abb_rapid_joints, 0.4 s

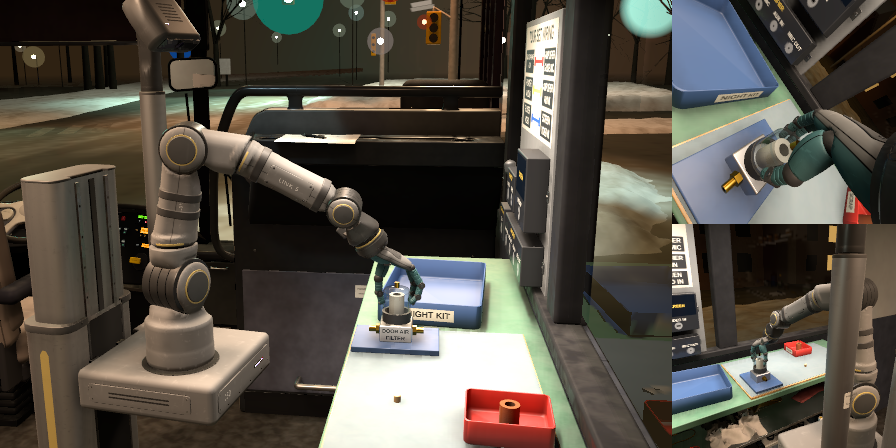R joints -75 -1 -59 118 10 26 -16, 460 143 966, -1 0 -100, 91 41 -1, 47, tips 13 11 105, 18 70 105, 3 70 105. Torso joints 487. Base. Camera 714 -1182 1424, -27 94 -22, 96 27 0
MoveAbsJ [-74.8,-0.9,-59.0,118.4,10.4,26.2,-16.5], vmax, fine, tool0;
g_MoveTo 47.0;
Set_thumb [13.3,10.8,104.5];
Set_index [18.2,70.4,105.4];
Set_middle [3.3,70.3,105.0];
Set_torso [486.8];
Set_base [0.0,0.0,0.0];

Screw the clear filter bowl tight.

MoveAbsJ [-74.4,3.0,-47.9,115.5,-34.9,38.7,64.1], vmax, fine, tool0;
g_MoveTo 32.3;
Set_thumb [14.1,27.4,101.9];
Set_index [17.1,54.7,103.6];
Set_middle [3.6,61.1,103.4];
Set_base [-0.1,0.0,0.0];
